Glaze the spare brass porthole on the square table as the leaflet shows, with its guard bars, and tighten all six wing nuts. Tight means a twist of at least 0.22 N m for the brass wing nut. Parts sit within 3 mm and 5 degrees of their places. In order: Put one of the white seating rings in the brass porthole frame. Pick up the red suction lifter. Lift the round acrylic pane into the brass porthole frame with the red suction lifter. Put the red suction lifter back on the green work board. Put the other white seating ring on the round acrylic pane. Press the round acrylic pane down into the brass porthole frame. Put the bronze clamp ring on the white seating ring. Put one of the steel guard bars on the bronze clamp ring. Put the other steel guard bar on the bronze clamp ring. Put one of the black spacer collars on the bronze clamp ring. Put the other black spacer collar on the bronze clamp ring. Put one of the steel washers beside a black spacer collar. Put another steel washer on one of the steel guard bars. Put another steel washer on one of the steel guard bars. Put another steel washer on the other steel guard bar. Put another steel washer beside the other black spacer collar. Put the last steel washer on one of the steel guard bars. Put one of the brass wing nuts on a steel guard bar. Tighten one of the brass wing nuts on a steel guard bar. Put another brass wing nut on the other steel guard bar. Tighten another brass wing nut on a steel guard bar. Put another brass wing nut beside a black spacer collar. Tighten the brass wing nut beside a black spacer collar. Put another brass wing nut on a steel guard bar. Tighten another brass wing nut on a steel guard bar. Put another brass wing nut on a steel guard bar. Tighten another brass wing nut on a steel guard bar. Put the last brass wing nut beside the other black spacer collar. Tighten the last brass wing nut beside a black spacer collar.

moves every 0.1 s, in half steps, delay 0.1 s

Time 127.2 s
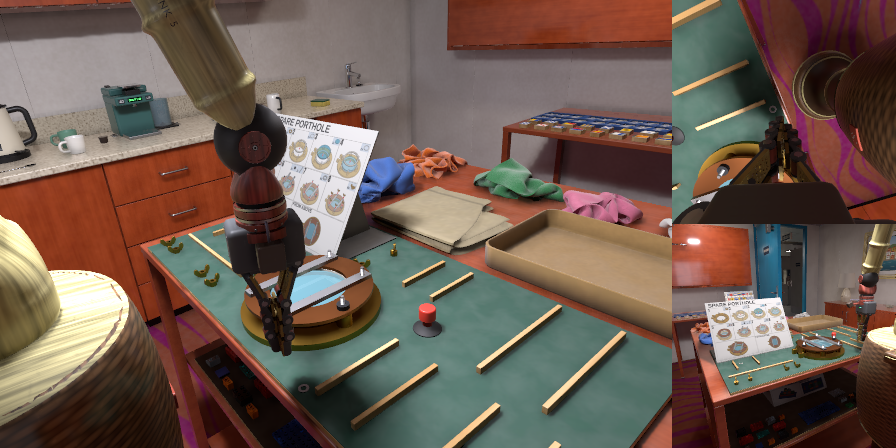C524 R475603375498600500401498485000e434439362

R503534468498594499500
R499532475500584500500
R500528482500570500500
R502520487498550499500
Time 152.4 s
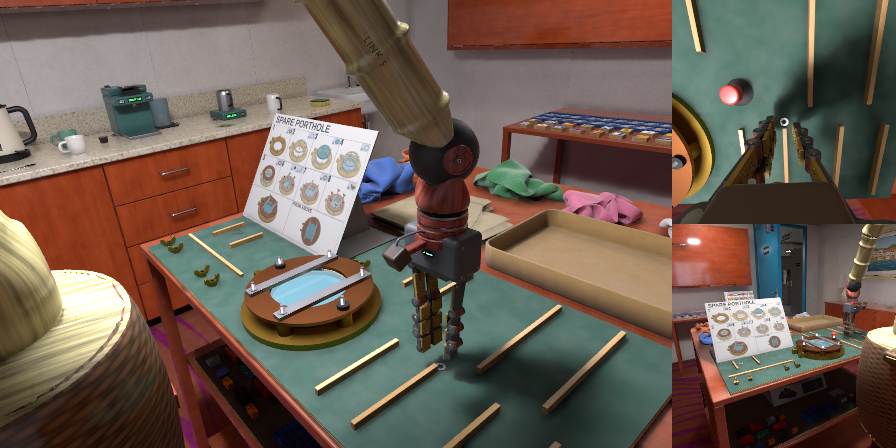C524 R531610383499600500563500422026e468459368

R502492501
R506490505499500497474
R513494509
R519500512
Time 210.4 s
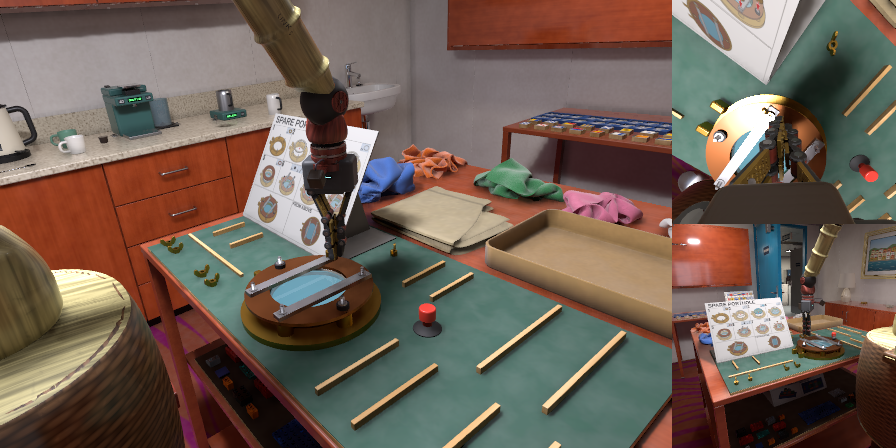C524 R493602445500600501599500487000e446450399

R467498494498456499500
R464500509497456501500
R465498525499456502500
R475496539500456500500
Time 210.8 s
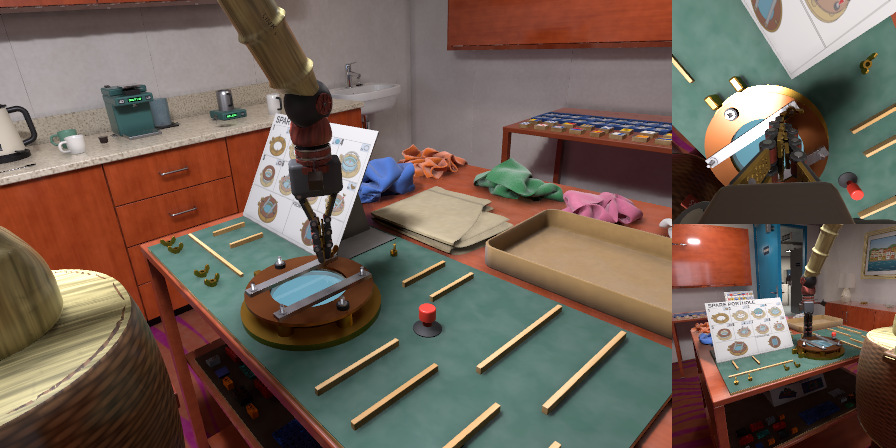C524 R486602447500600500598500520000e442449400

R485498546500456500500
R491498547502456501536
R502496544502456501500
R509496531502458501500
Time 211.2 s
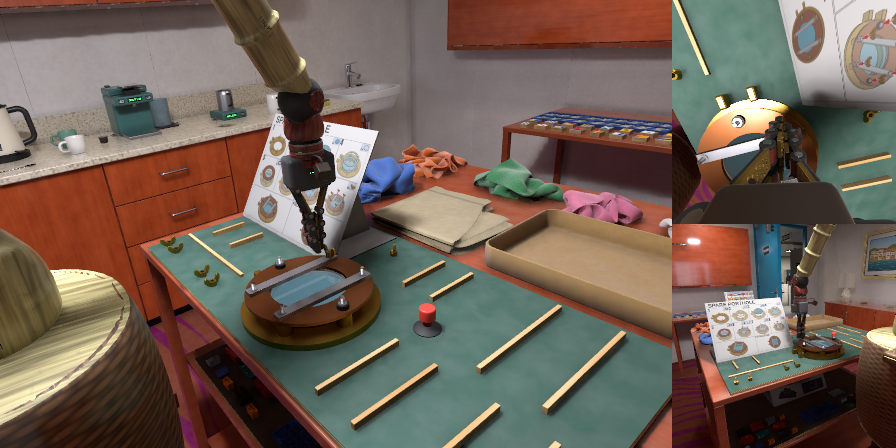C524 R484602457500600499586500551000e442451405

R507496517502474501500
hold
hold
R500496496
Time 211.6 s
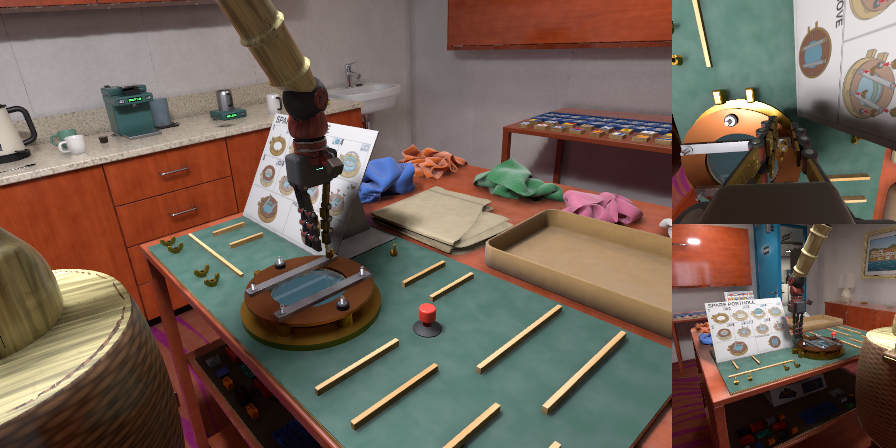C524 R485602459500600500580500561028e442452406

R501498498500500500500
R501498498
hold
hold
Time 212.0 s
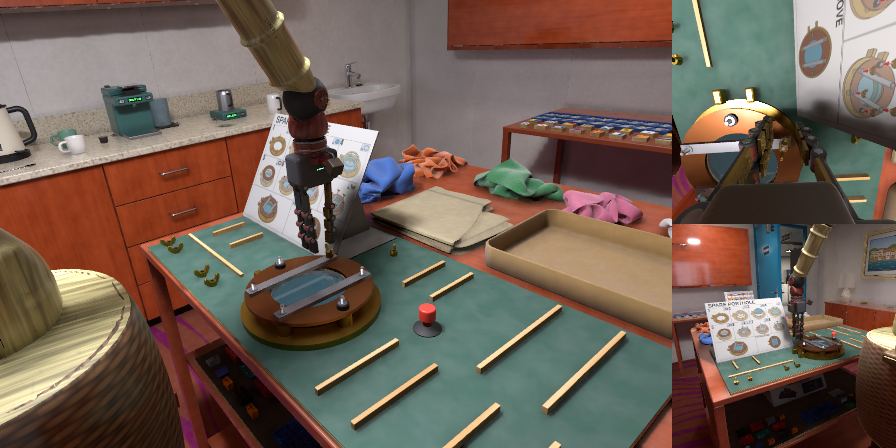C524 R485602459500600500580501561036e442452407

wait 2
R507498486500510500500
R516502472500522500500
R520504465500526500500
R519504467500524500464
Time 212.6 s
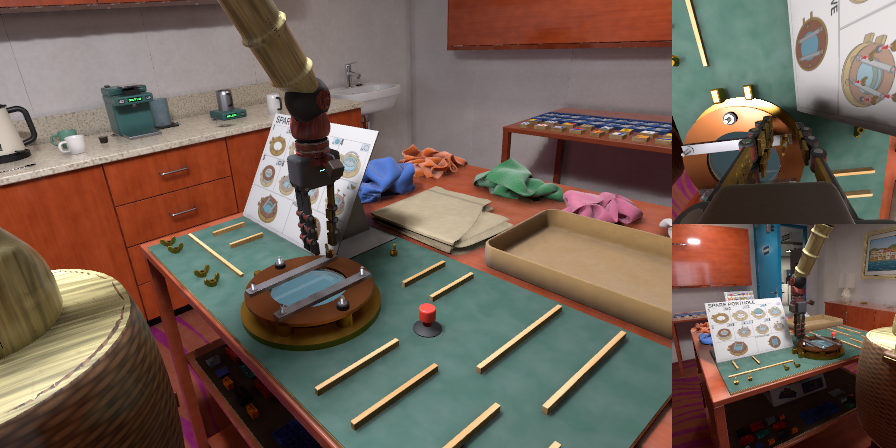C524 R487603456500600500585501552036e444452405

R514504478500520500500
R506502488501518498500
R501500494501530498500
R499498497500550500500
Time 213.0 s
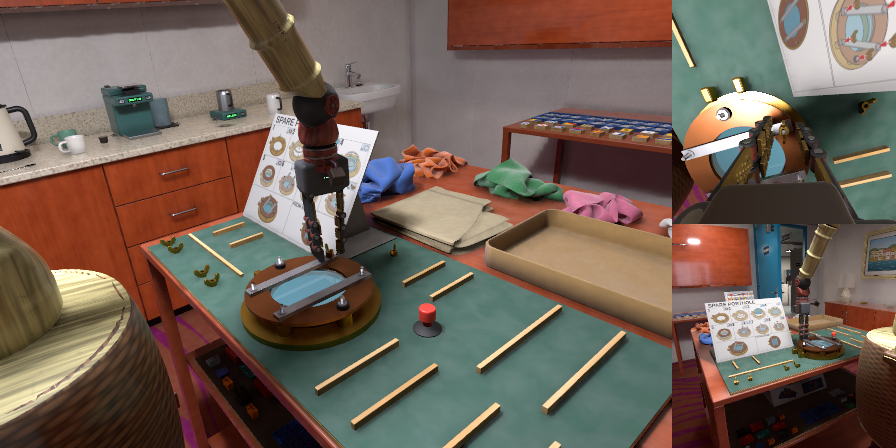C524 R490604452500600500593500537031e445452403

R499496497500576500500
R501496498500596500500
R499496497500604500500
R499496497500608500500
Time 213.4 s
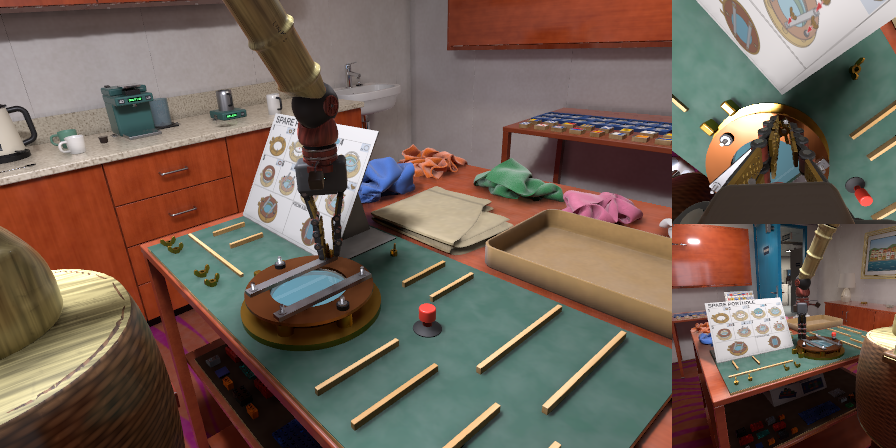C524 R490604452500600500598500478014e445453404

R497496496502608501500
R497496496502608501500
R497496496502608501500
R497496496502608501500
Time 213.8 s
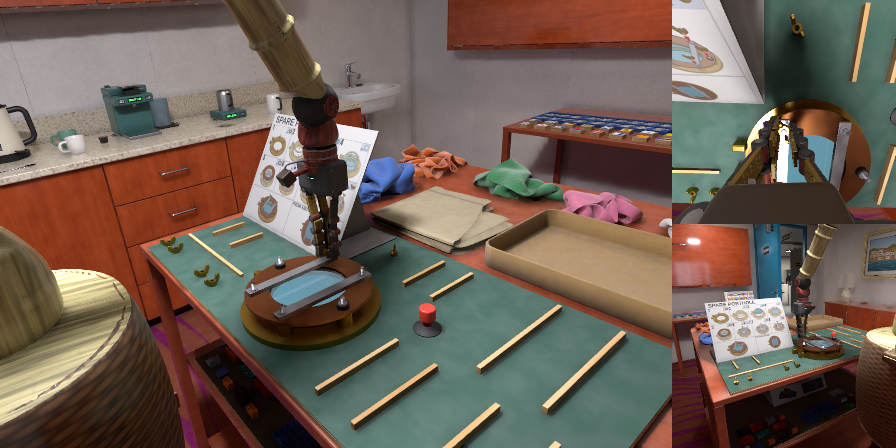C524 R490604452500600500552500414014e445453404

R496496498502608501500
R496496498502608501500
R498496499502610501500
R498496499502610501500
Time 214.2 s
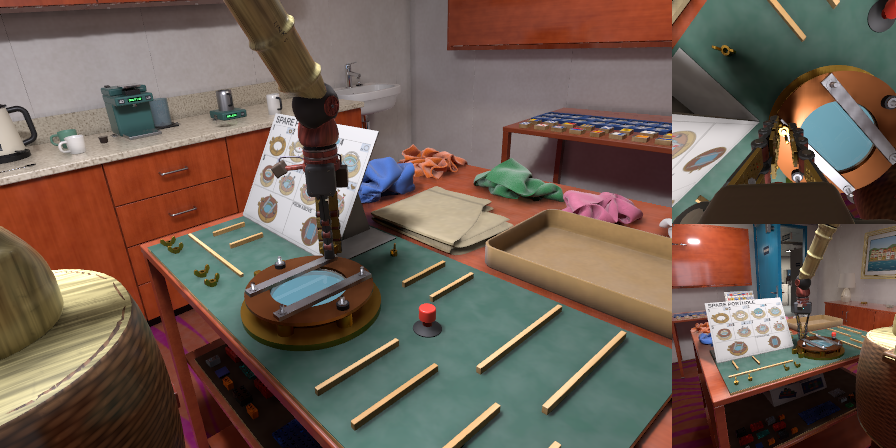C524 R490604452500600500474500403014e445453404

R498496499503608499500
R497496501503608499500
R497496501503608499500
R498496499500610500500
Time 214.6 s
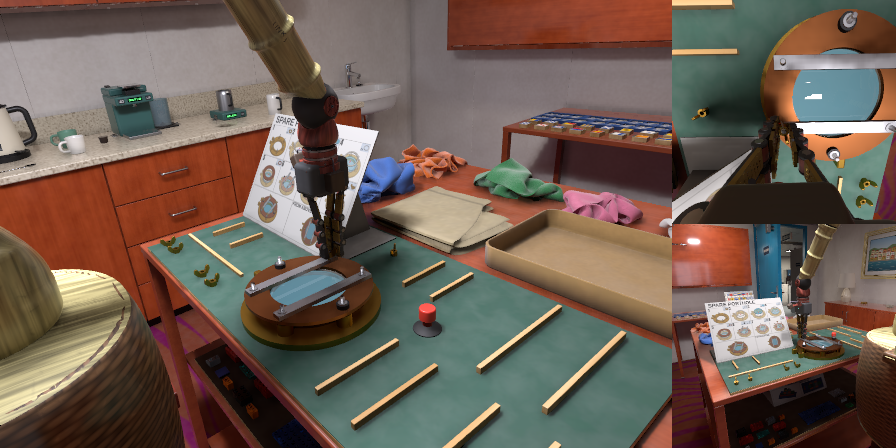C524 R490604452500600500413500451016e445453404

R496496498503612499500
R494496499503606499500
R494498504503568499500
R500496513502526496500
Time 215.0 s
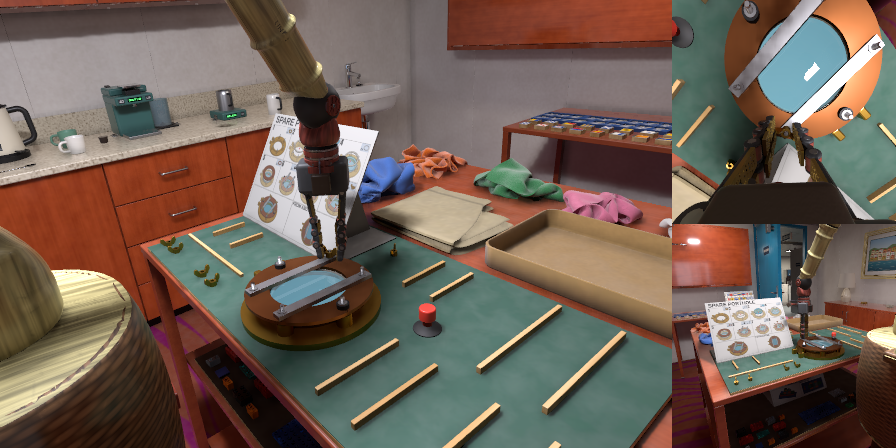C524 R490604450499600499403500523020e445453403

hold
hold
R500496513504512497512
hold
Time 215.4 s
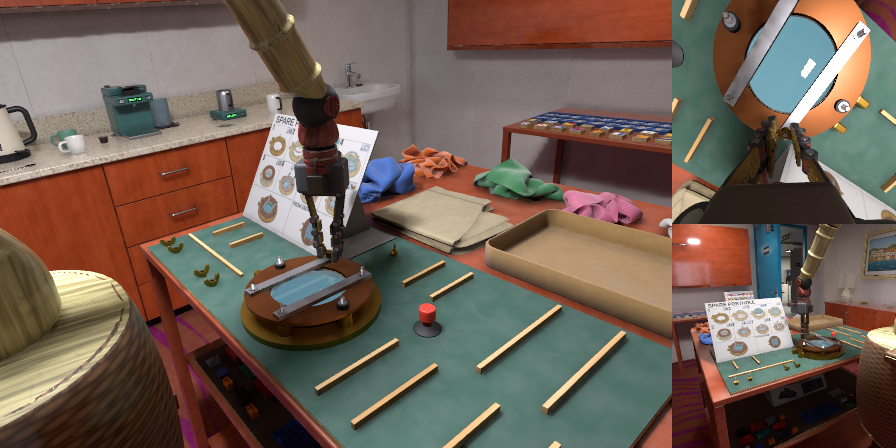C524 R490604450499600499403500524020e446453404

R500496513501512498500
hold
hold
hold
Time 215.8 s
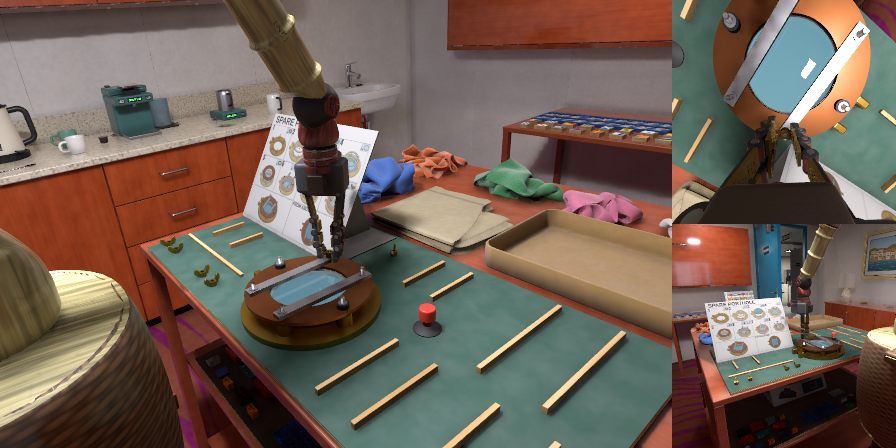C524 R490604450500600498403500524025e445453404

hold
hold
hold
hold
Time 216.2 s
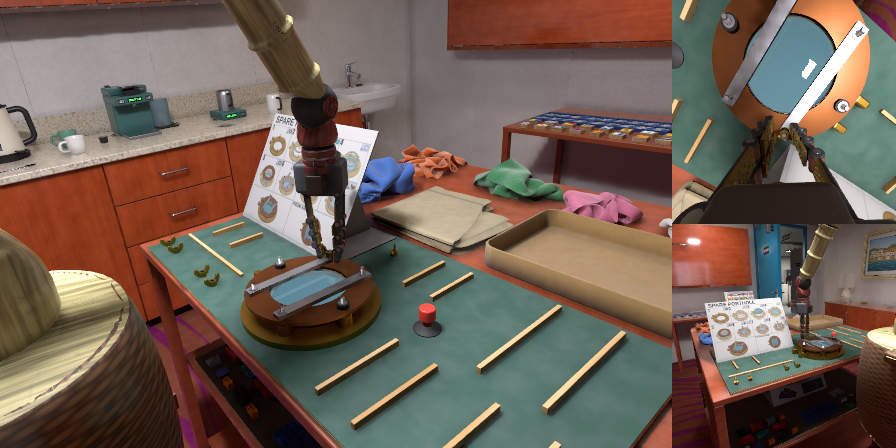C524 R490604450500600498403500525030e445453404

hold
hold
R503494511505508498500
hold
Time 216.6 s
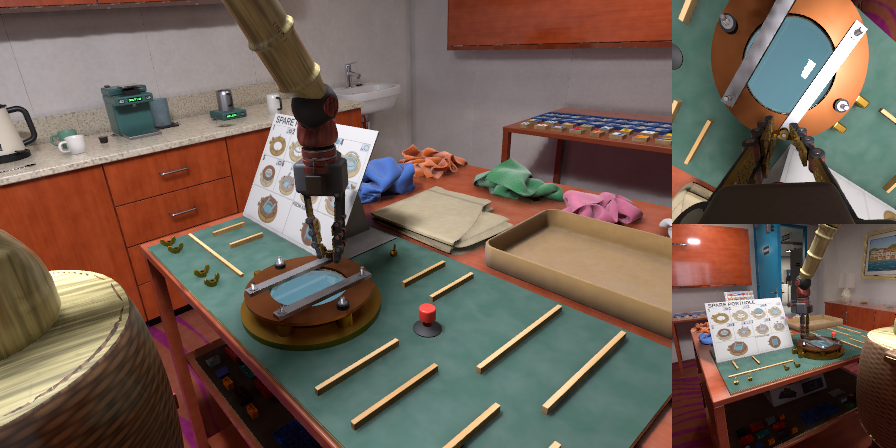C524 R490604450499600498403500526030e445453404

R503486511
R503476511
R505460512504502497500
R508442511505496498495
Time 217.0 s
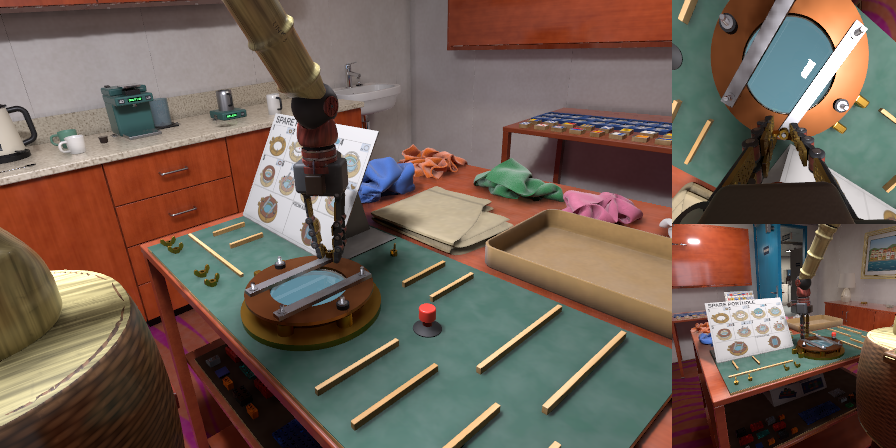C524 R489604450499600498403500525030e445452403

R519428512506480496500
R529436510505458496496
R540464509501432498500
R552490513499412497500
